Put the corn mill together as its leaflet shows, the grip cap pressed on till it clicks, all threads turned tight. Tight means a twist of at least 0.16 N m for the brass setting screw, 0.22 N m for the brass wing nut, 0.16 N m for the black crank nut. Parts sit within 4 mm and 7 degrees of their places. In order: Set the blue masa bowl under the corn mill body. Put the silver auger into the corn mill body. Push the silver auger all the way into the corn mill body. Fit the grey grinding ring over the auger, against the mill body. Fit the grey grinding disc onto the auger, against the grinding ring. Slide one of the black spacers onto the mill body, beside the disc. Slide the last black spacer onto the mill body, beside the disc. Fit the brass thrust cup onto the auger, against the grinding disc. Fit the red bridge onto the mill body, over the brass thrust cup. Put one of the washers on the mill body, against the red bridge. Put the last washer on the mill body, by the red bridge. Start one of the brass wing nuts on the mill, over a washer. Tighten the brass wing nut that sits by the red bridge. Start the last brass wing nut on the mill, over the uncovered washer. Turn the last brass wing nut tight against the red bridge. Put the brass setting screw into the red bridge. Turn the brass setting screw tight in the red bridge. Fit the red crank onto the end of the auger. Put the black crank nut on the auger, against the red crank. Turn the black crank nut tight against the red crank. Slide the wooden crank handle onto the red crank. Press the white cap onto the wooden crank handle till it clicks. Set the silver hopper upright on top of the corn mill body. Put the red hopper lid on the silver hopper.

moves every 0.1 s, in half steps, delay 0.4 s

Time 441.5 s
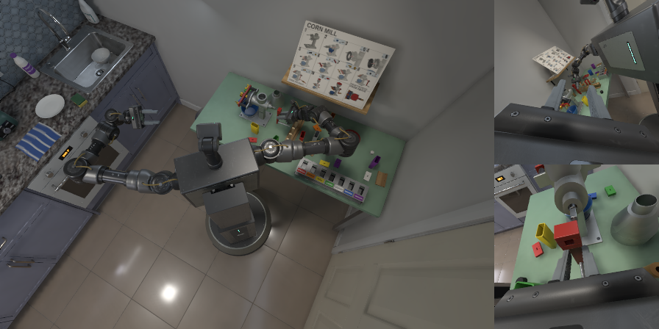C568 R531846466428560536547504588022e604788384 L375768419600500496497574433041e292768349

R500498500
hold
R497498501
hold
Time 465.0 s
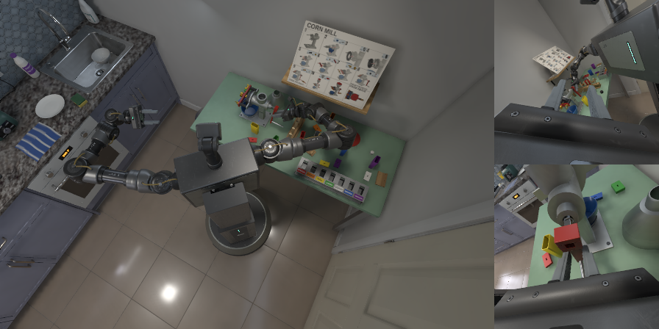C568 R523846468421556527546525585022e603787393 L375768419600500496497574433041e292767349

hold
R504498501506500496500
R508500502509500490500
R507500504513498487500
R507498504513498487500
R505498504511498487500
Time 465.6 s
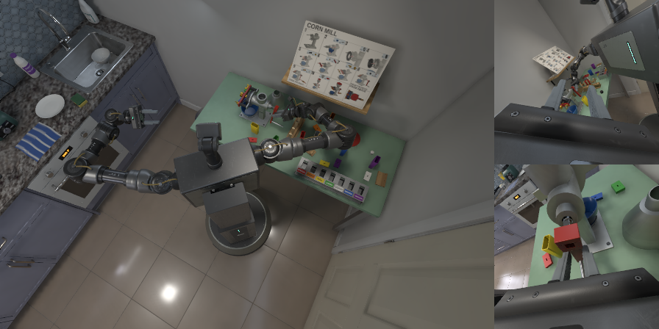C568 R523846469421555527546525585022e603787394 L375768419600500496497574433041e292767349

R508500502511500487500
R508500502512500489500
R508500502512500489500
hold
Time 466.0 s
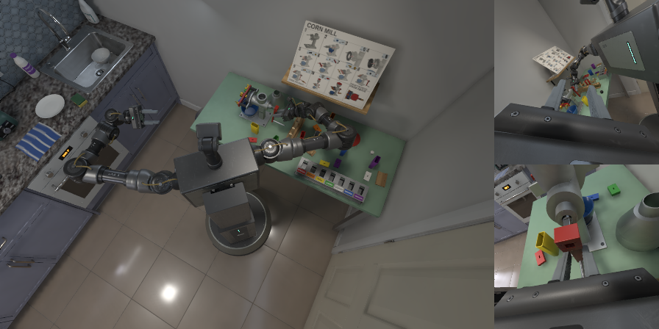C568 R525846470426560531547514587022e603786393 L375768419600500496497574433041e292767349

R502498501
hold
hold
hold
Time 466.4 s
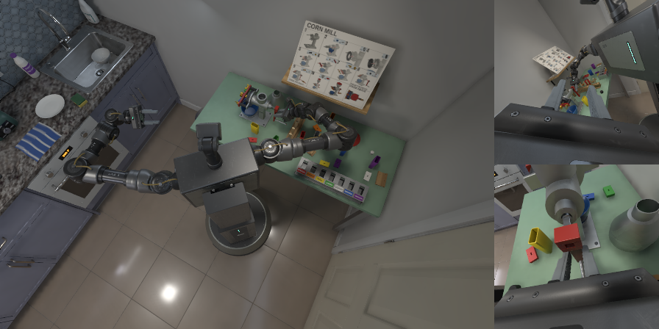C568 R526847470431563535548503588022e603786392 L375768419600500496497574433041e292767349

R496498501502500501500
R492498504
R490498505
R492498506
R495498503
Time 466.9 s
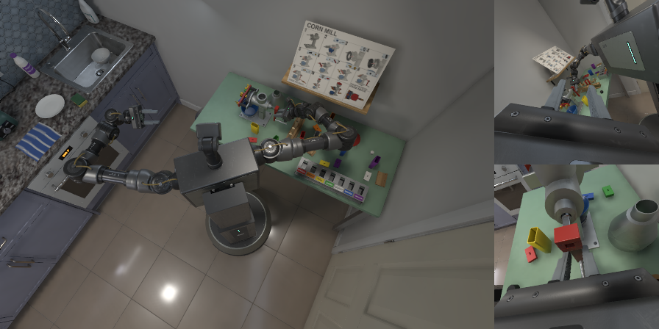C568 R526847470431563535548503588022e603786392 L375768419600500496497574433041e292767349

hold
hold
R491498503
R480498508
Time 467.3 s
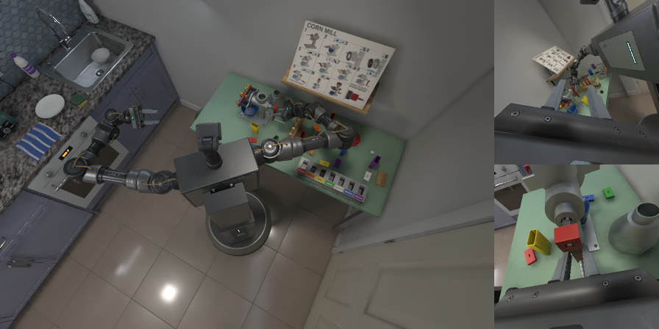C568 R525847472431563536548502588022e603786393 L374768419600500496497574433041e292767349

R477498512
R482498509
R490498505
hold
hold
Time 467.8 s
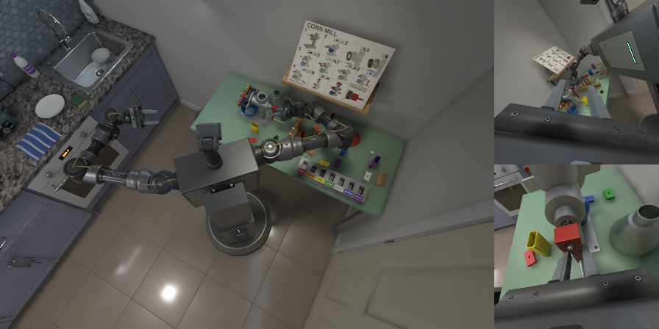C568 R523847472431563536548502588022e603786396 L375768419600500496497574433041e292767349

hold
R496498501501500498511
hold
hold
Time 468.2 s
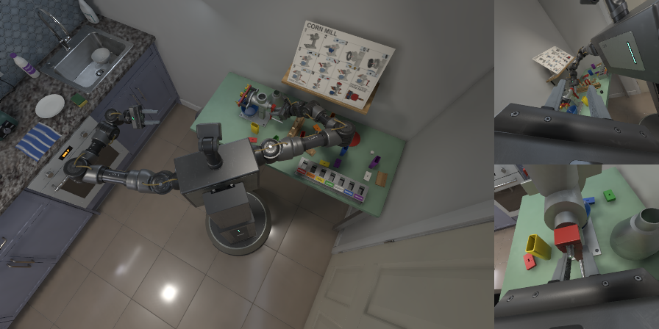C568 R521847473431563536548502588022e602786398 L375768419600500496497574433041e292767350

R494498500500500500500
R501498498
R523482487e506510468
R542466474498500499500
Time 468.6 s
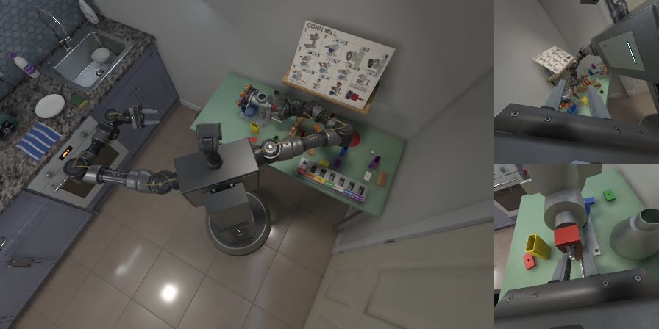C568 R521847474432563536548502588022e602786398 L375768419600500496497574433041e292767349

R538472455488500492500
R516490444478500484500
R493498445469500478500
R479498453468500477500
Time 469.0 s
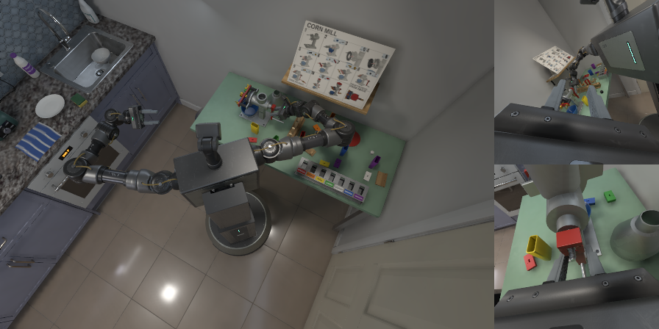C568 R521846473432563536548502588033e603786396 L374768419600500496497574433041e292768349

R472496457468500475500
R470494457469500473500
R468490456469500473500
R465490459469500473503
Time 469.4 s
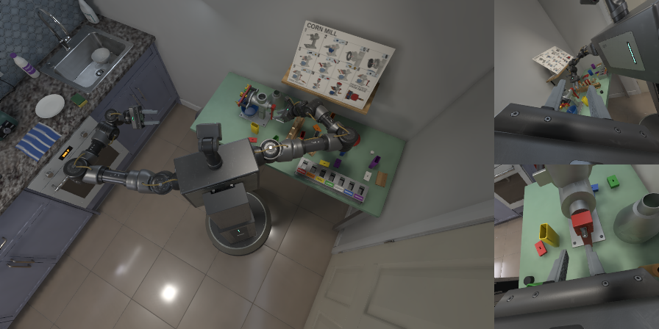C568 R526842463437573528549509587033e604786392 L375768419600500496497574433041e292768349

R462492461469500471500
R462494461472498470507
R463498459473498468500e434456607
R462500461474498469505e423446601
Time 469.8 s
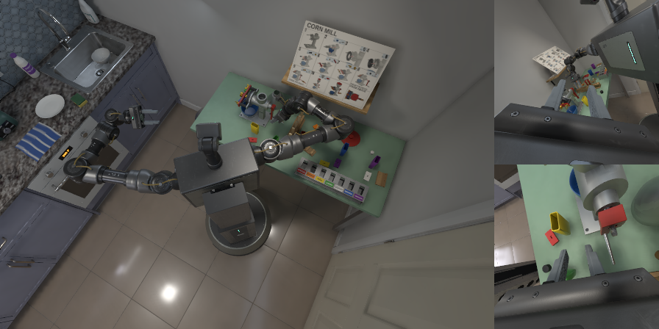C568 R520841454452587511552519584033e600782406 L375768419600500496497574433041e292768349

R462504461474498469500e415438594
R462510461474500469500e404436589
R465518459477500467500e393438583
R466524462479498466500e386442579
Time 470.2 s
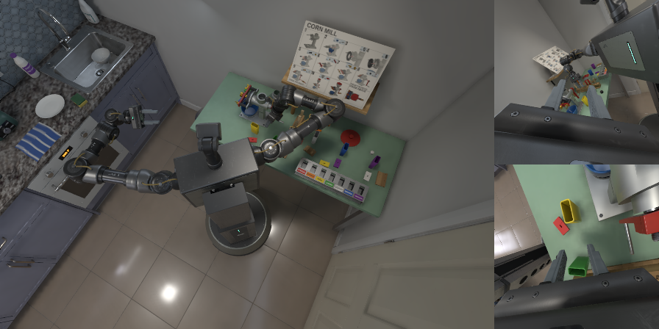C568 R512839446470595492556524579040e589775428 L375768419600500496497574433041e292768349

R472530462479498466500e376462571
R476532465479500466500e379484564
R482538465482500465500
R487540468484498465500
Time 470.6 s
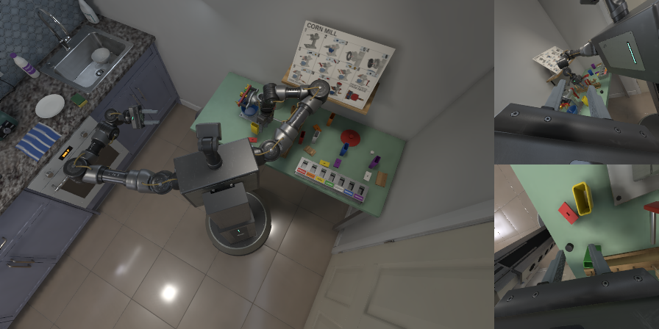C568 R505841438492597475561524575045e570763446 L374768419600500496497574433041e292767349

R491544468486498464500
R495544469486498464500
R502546469489500463500e386536526
R510548470491500463500e391538517
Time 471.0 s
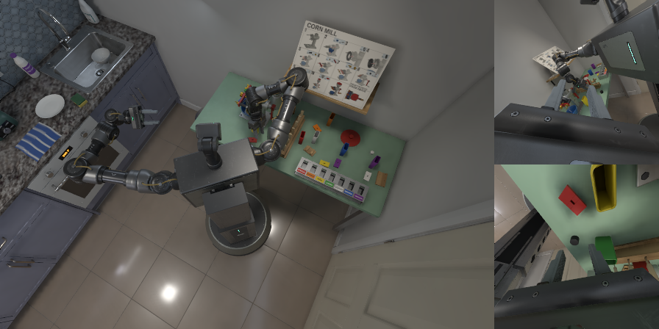C568 R500848431516591462566519573045e545758460 L374768419600500496497574433041e292768349

R522554465493500470500e424550513
R530560459495500477500e455570511
R526542473
hold
